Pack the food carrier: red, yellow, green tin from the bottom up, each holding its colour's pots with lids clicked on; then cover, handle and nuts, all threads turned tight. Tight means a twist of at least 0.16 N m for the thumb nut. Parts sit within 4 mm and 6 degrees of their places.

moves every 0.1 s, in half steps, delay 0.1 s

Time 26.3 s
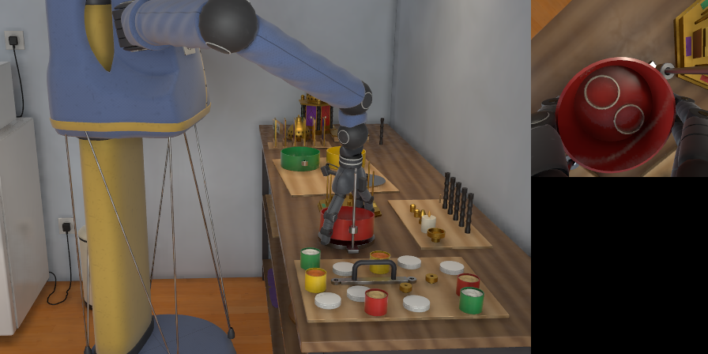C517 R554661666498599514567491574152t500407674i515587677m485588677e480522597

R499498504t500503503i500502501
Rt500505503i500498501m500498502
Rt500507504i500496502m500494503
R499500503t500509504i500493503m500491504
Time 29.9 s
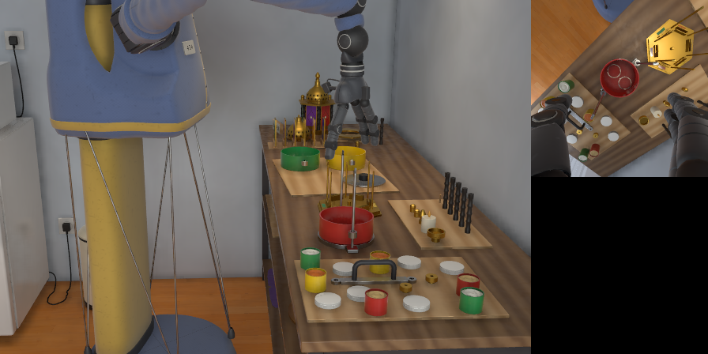C517 R555603661501600501567499575152t500409676i515590678m485590678e471495597

R523524407t500512500m500488500e479498492
R524544402t500510500i500489500m500489500e484518488
R524548402t500507500i500489500m500489500e487532485
R524548402t500506500i500489500m500488500e491534486
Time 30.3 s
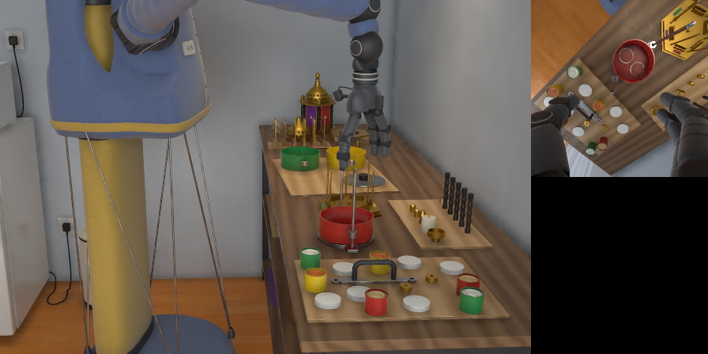C517 R561609639500600501567499575128t500424677i515574679m485574678e465495595

R523548405t500505500i500489500m500489500e495530489
R524548402497502499500t500506500i500489500m500489500e499538490
R524548402t500507500i500489500m500488500e503544491
R524548402t500508500i500489500m500488500e506538494
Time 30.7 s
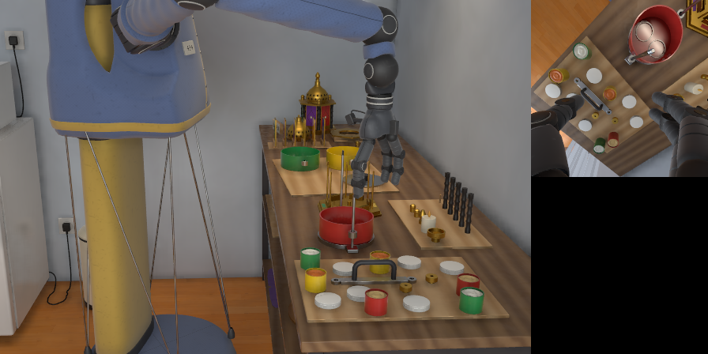C517 R566619618500600502567499574106t500431677i515560678m485559678e465502593

R525548400t500509500i500489500m500488500e512530498
R525548400t500509500i500489500m500489500e520528502
R524546402t500509500i500495500m500495500
R524548402t500509500i500495500m500496500
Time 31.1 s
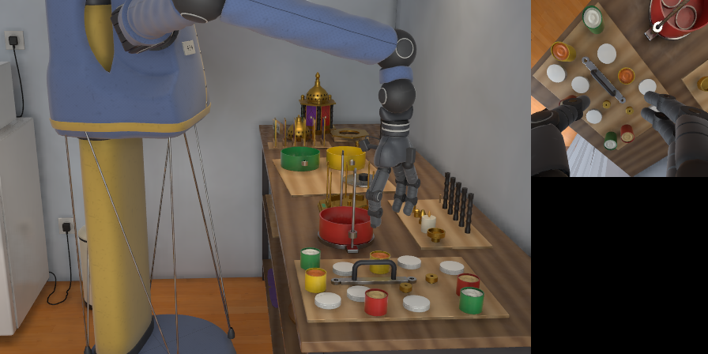C517 R572630596500600502567499574083t500442677i515548678m485547678e468507593

R526548402t500509500i500496500
R526548402t500509500
R523546407t500505499i500494499m500494499e539560511
R521542418i500499500m500499500e540560513
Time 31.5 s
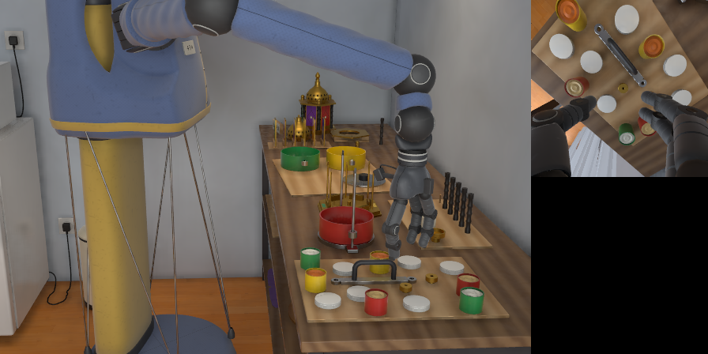C517 R576639578500600502567499574071t500451677i515545678m485545678e474512594

R515538435t500507499i500496499m500495499e541548517
R511530461t500502500i500502500m500502500
R502524487
R500512500
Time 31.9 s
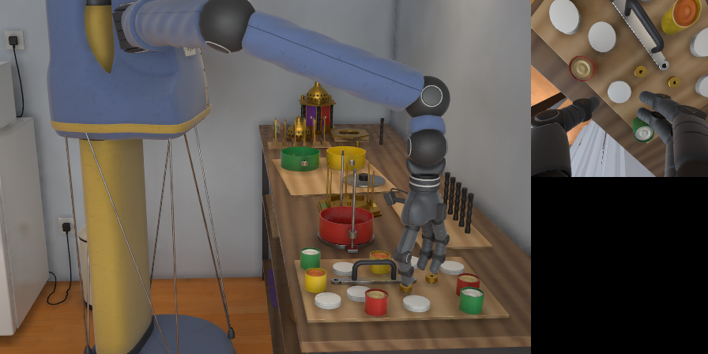C517 R579647565500600502567499574064t500456676i515543678m485542678e480521597

hold
Rt500499500
hold
hold
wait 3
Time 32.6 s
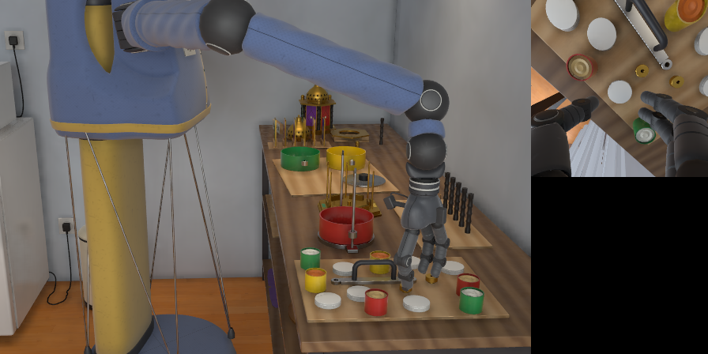C517 R580649565501600501567499574067t500454676i515544678m485544678e480522597

R497514503
R497534503
R497548503
R499548503e517554507
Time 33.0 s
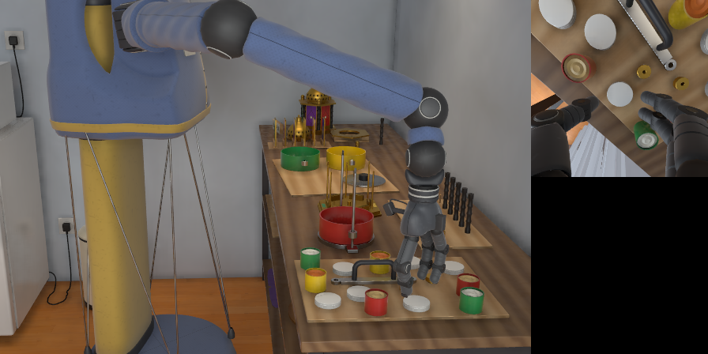C517 R579654565501600501567499574068t500454676i515544678m485544678e481524597

R499536503
R494524502
R497514503
R497510503
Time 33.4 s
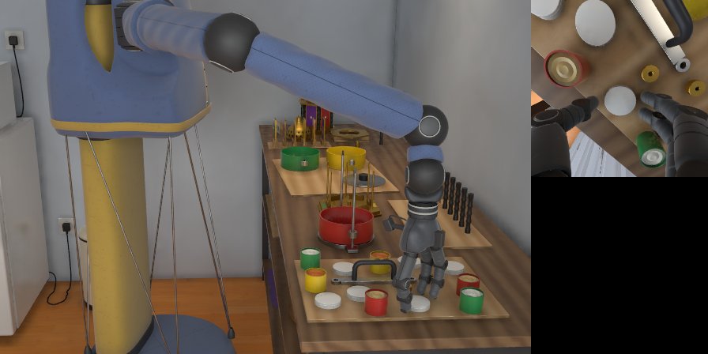C517 R579662565500600501567499574068t500454676i515544678m485544678e482531597

R499504503
R499500503
hold
hold
R498498501
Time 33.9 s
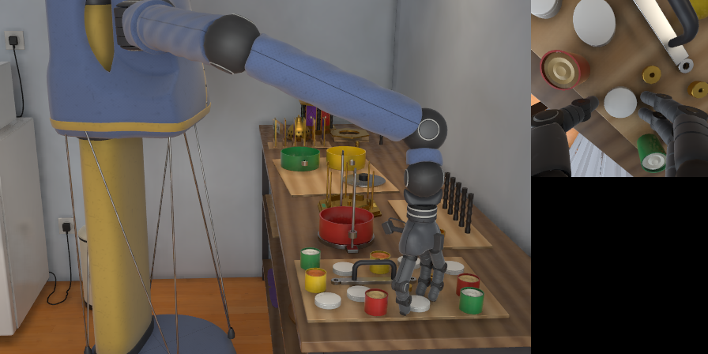C517 R579663566500600501567499574068t500454676i515544678m485544678e483532597

R498496501t500504500i500496500m500496500
Rt500512500i500488500m500488500
hold
Rt500512500i500488500m500488500
Rt500508500i500494500m500494500
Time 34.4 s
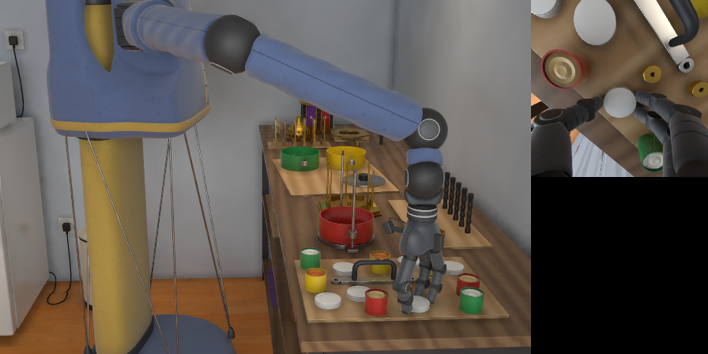C517 R579663565500600500567499574049t500463677i515534678m485534678e483532597

Rt500502499i500499499m500500499
R499496504t500504498i500499499m500499499
R499488503
R496474501t500506499i500495499m500496499
R487454500500494500500m500496500
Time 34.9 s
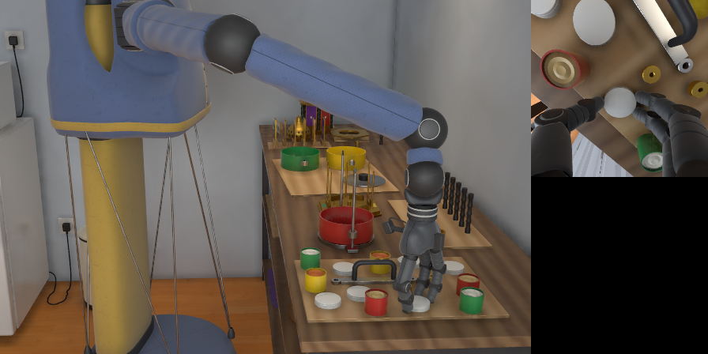C517 R579662565501600501567499574049t500463676i515535678m485534678e482531597

R479442498500484500500
R469444493500476500500
R461458489500468500500
R457470488500464500500
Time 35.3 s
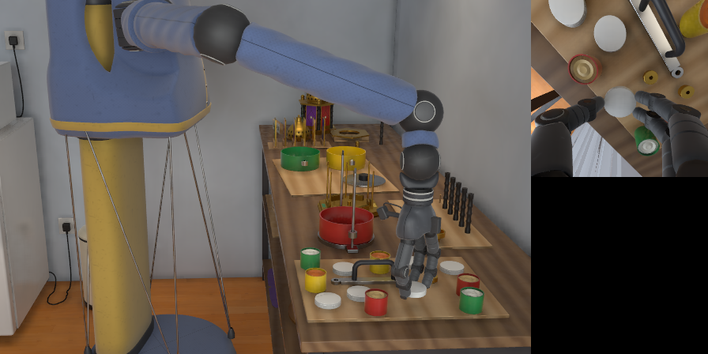C517 R576653564501600501560499580048t500464676i515534678m485534678e476526594

R457478488500464500500e474482489
R457482490501466502500
R459482490501468502500
R465484490500472500500
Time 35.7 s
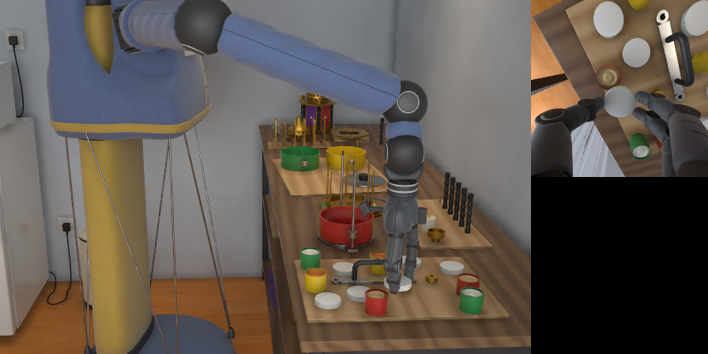C517 R567648562501600501537499593048t500464676i515534678m485534678e468522591

R470490492500476500500e481508491
R480494496498484501500e494518495
R487498500499490503500e499516498
R494498502e504512501
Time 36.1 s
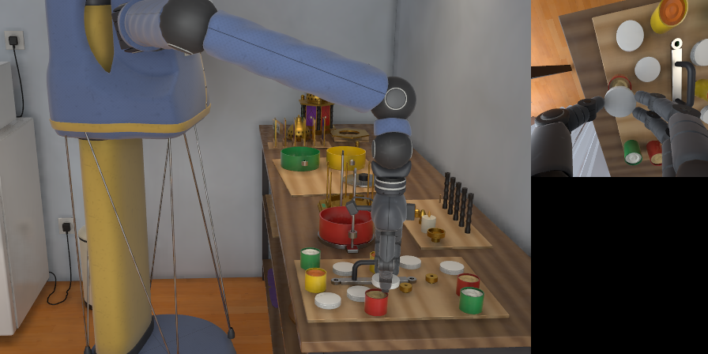C517 R561646559501600501520499598048t500464676i515534678m485534678e462521588

hold
hold
R499494503
hold
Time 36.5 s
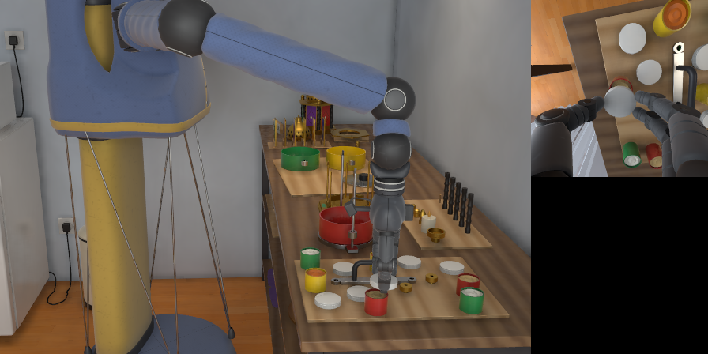C517 R560647559500600501518499598048t500464676i515534678m485534678e461522588

hold
hold
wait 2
R487506506
R480516508
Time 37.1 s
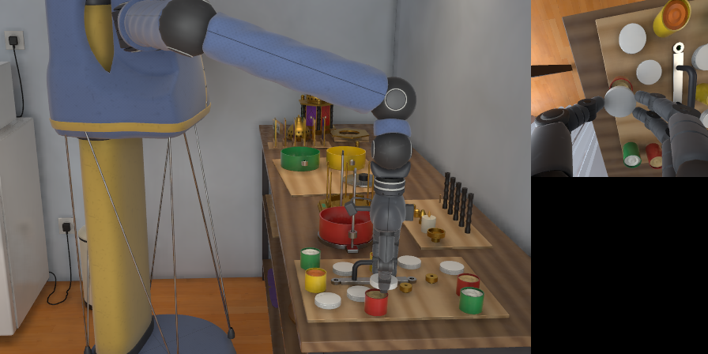C517 R560647559500600501518499598048t500464676i515534678m485534678e461522588

R480522508
R489520505
R495518504
R497516503
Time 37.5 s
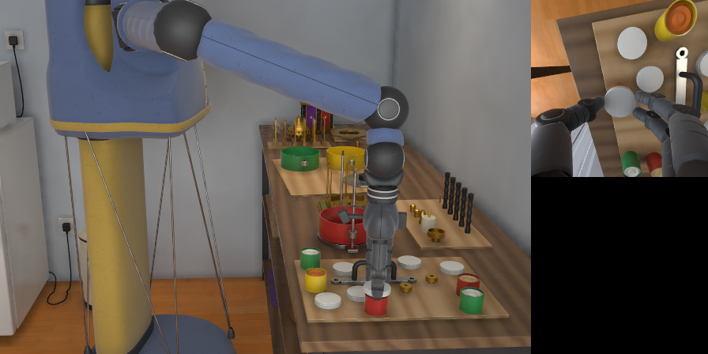C517 R557652560500600501518499598048t500464676i515534678m485534678e459524587

R499512503499500498500
R496508501
R496502501
hold
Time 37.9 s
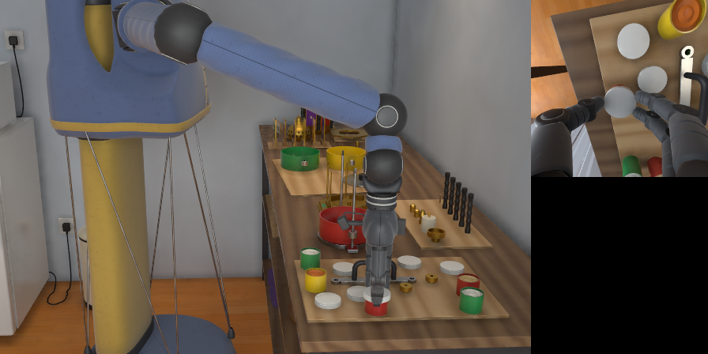C517 R557655560500600501518499598048t500464676i515534678m485534678e459526587

hold
Rt500502500i500498500m500498500
Rt500501500i500499500m500499500
Rt500499500i500502500m500502500
Rt500497500i500503500m500503500
Rt500497500i500503500m500504500
hold
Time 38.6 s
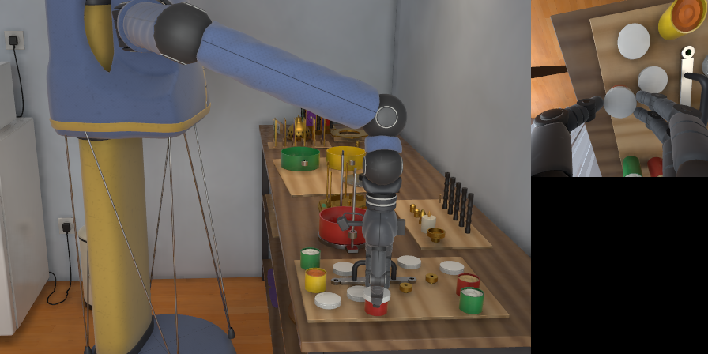C517 R557655560500600501518499598053t500461677i515537678m485536678e459526587

Rm500503500
Ri500501500m500501500
R499488503
R498476501i500501500
R498474501t500509500i500492500m500491500
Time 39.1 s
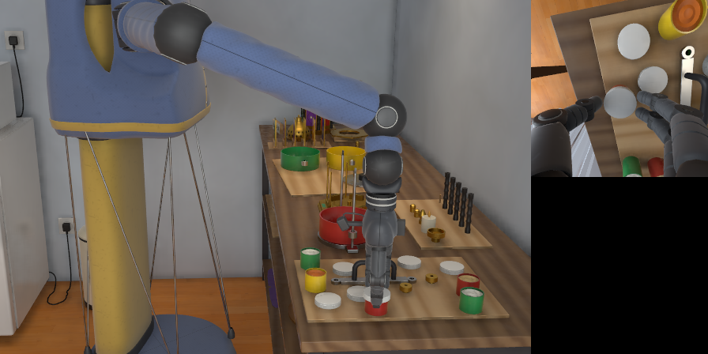C517 R557654560500600501518499598056t500460677i515538678m485539678e458525587

Rt500512500i500488500m500487500
R499492503t500504500i500497500m500497500
Rt500504499i500497499m500496499
Rt500504500i500497500m500496500
